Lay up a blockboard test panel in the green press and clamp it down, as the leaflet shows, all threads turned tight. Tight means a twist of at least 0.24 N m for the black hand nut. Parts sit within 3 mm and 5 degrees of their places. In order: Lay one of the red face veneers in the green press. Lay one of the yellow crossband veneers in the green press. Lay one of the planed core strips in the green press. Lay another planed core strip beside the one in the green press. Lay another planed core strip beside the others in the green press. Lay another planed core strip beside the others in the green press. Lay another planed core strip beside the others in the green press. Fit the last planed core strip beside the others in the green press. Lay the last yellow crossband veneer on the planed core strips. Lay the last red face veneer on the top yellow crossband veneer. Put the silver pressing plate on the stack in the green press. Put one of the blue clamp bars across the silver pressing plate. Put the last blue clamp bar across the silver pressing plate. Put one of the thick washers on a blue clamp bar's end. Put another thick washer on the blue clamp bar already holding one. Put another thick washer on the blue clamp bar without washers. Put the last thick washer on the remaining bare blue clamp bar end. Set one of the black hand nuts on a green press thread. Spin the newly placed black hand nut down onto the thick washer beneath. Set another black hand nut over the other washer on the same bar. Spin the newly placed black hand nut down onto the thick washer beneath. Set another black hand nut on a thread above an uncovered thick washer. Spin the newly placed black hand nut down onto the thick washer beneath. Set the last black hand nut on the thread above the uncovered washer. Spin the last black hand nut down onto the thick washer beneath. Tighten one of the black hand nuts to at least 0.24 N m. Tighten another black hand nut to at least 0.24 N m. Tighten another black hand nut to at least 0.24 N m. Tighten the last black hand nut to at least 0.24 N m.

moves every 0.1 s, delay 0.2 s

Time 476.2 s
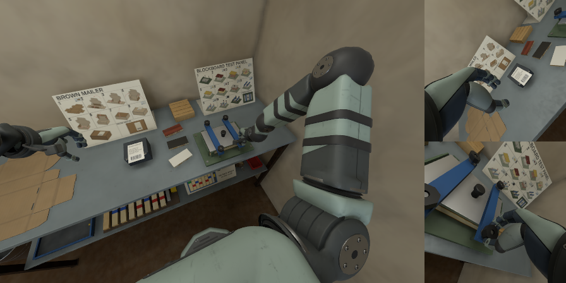C553 R539647359500600500492500600025t513522604i520560605m505558605r491534552e563534315 L403586303500600500523500403036t512485604i520437605m506437605r492466555e394523213 E477553

hold
R500499499500505500500r500501498
R500499499500513500500
R500499499500517500500t503523492i497485496m500489496r500501498
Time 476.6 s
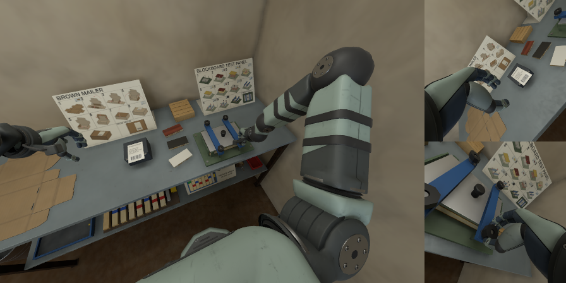C553 R539647359500600500492500600025t513522604i521560606m505558605r491534550e563534315 L403586304500600500523500403036t512485604i520437605m506437605r492466555e394523213 E477553

R500499499500518500500t504519494i497487496m500491497
R501499499500518500500r500501499
R501499499500518500500
R501499499500518499500t506520494i497488497m499491497r500501499e482505504
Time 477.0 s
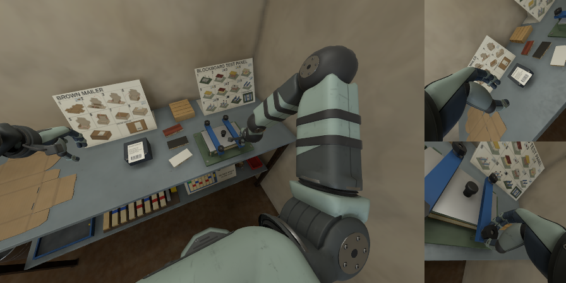C553 R539647359500600500515500599024t510522604i521559605m506558605r491535548e556534316 L403586304500600500523500403036t512485604i520437605m506437605r492466555e395523213 E477553

R501499499500518499500
R501499499500518500500
R501499499500518500500
R500499499500518500500t504521493i498487496
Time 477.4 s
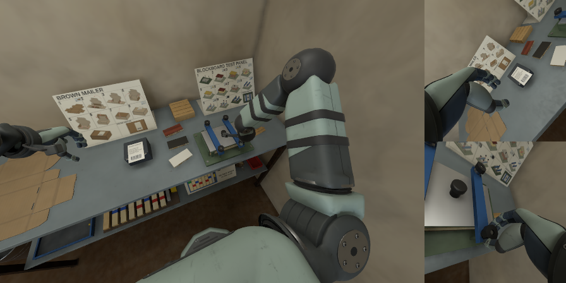C553 R539647359500600500541500591024t512521604i520559605m505557605r491536547e548536317 L403586303500600500523500403036t512485604i520437605m506437605r492466555e395523213 E477553

R500498499500517500500m500493497
R501498499500517500500m500493498
R501498499501518500500
R501498499501518500500t505523492i498486496m500492497
